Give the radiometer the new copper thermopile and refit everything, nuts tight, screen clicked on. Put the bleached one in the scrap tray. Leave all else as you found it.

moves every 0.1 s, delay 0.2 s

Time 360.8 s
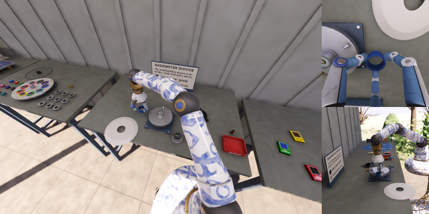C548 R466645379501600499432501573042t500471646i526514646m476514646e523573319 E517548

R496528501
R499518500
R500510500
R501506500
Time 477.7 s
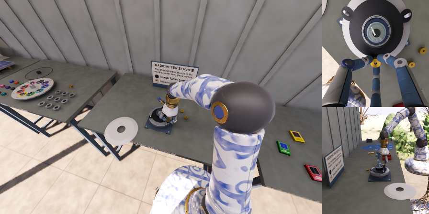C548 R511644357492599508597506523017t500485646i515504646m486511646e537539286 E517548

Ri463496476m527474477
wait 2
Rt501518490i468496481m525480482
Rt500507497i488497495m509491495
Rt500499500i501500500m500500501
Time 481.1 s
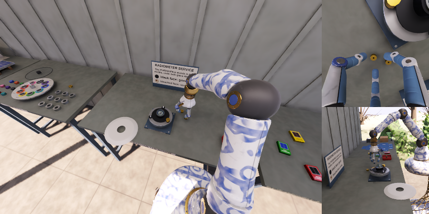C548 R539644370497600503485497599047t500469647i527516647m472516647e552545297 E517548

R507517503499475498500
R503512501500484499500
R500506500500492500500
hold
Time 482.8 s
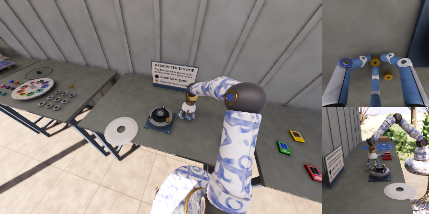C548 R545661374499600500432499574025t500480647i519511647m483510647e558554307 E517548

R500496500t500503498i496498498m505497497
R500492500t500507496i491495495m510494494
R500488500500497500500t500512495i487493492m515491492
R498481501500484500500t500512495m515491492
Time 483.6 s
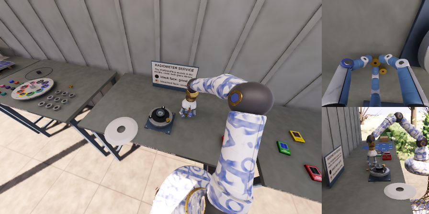C548 R544653374500600500417499556019t500483646i515509646m485509647e558551304 E517548

R471480509500451500500
R469485509500451500500
R466487510500451500500
R465490510500451500500
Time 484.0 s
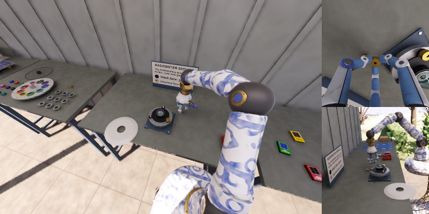C548 R533642377500600501401500487019t500483646i515508646m485509647e558552304 E517548

R465493510500451500500
R464495511500450501500
R465498511500451501500
R471504509500458500500e490520517
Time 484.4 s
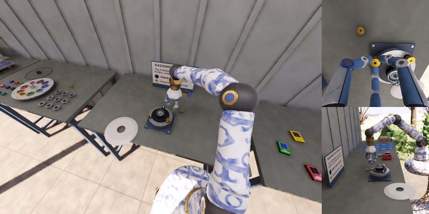C548 R519638381500600501435501424019t500483646i515508646m485509647e555557311 E517548

R477508506500465500500e492518514
R487506503500479500500
R496502501
R500500500
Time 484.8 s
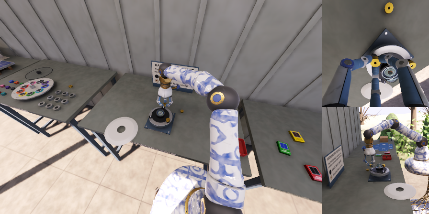C548 R507638385500600500488500401019t500483646i515508646m485509647e551566318 E517548

hold
hold
hold
R500500499
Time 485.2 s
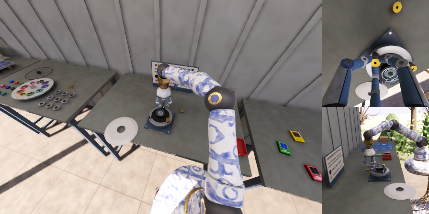C548 R505640386500600500500500400019t500483646i515508646m485509647e550567319 E517548

R499502499
R499504500i488494494
R500506500
R500507499
R500507499
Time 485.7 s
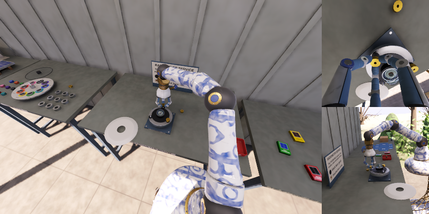C548 R504641386500600500500500400019t500483646i515508646m485509647e550567319 E517548

R500506500
R500504500
R500503500
R500503501500501500500
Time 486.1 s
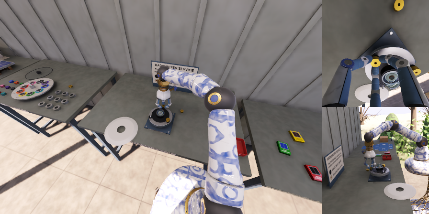C548 R504644385500600500500500400019t500483646i515509646m485509647e550568319 E517548

R500503501500507500500
R500503501499515500500
R500503501496527501500t500509496i486494493m514489492
R500503501493539501500
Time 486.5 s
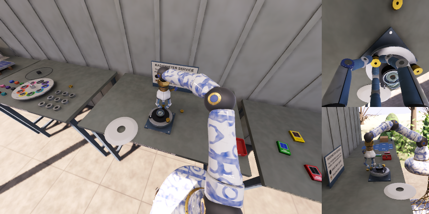C548 R504644386500600500493500400019t500484646i515509646m485510647e550568320 E517548

R500502501492549499500
R500502501492555497500
R500502501494558495500
R500502500497559494500
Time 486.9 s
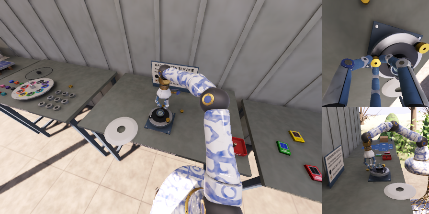C548 R504644386497600492437492423019t500484646i515509646m485509647e547570321 E517548

R500502500498558493500
R500502500498558493500
R499502501498558493500
R500502500498559494500e493498500
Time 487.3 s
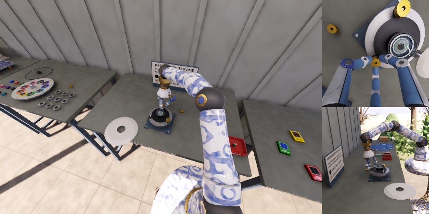C548 R505644386496599489400496498019t500484646i516509646m486509646e542569320 E517548

R500502500498559494500i484496493m512489493
R500501500498558493500
R500501501497558493500
R500502501498559493500
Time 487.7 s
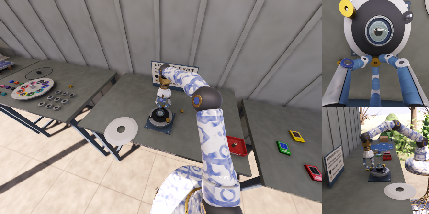C548 R504644386496599490434505575019t500483646i516508646m486509646e539567319 E517548

R500502500498559493500
R500501500498558493500
R500501500498558493500
R501501500498559493500t500512495i487497494
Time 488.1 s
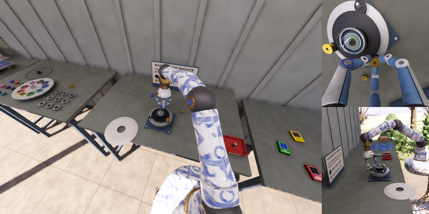C548 R504644386496599489514511598019t500482647i515508646m485507646e534566318 E517548

R501501500498558494500
R500501500498558493500
R500501499498558493500i489496495m515492492
R500501499498558493500
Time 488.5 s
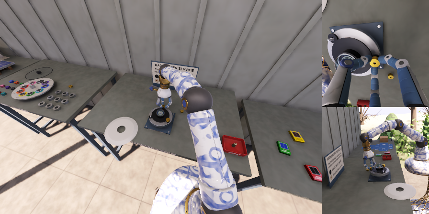C548 R504644386496599489585509553019t500482647i513508645m484507647e530565316 E517548

R500501499498559493500
R500501500498559493500
R500500500498558493500
R500500500498554493500
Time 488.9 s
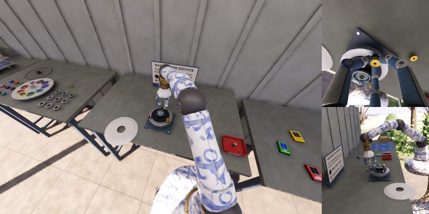C548 R504644386496599489595501469019t500483646i514509645m484508647e525565315 E517548

R500501500499534496500t499510495i490494495
hold
hold
hold
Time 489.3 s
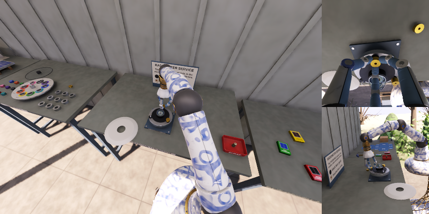C548 R504644386496599489559494419019t500484646i514510646m484509647e521566314 E517548

R500499500499498500500t500505498i494497497m508495496
R500498500500494500500t500500501i499500500m500499500
R500498499500484502500t500499500i501500500m499500500
R500497499501472504500t500498500i502500500m499501500
R500497500501457505500t500498499i502501499m499501499
